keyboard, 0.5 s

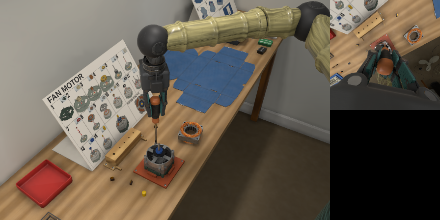R -27 678 753, 0 100 -1, 98 0 17, 27. Camera 921, 0 68 74, 100 0 0

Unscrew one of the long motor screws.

> r2 q52 x27
